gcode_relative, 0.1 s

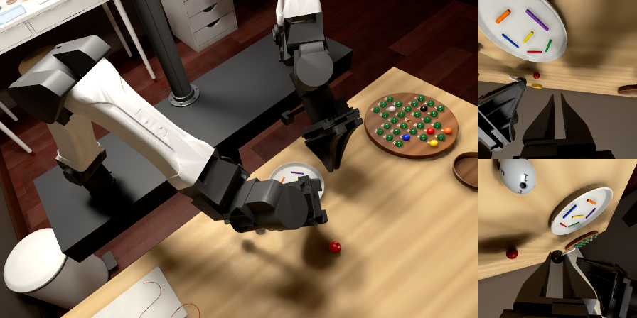R 414 7 865, 15 81 -57, -73 48 48, 22. L 400 92 889, 77 -18 -61, 7 98 -21, 13. Camera 629 -208 1429, -55 26 -79, 60 78 -17

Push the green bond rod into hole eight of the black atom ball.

T1 G91 G1 X-4.5 Y-7.5 Z0.8 A-1.8 B-7.1 C4.6 S11.9
T2 G91 G1 X-4.8 Y-2.6 Z-5.2 A1.4 B-0.1 C-3.0 S12.9
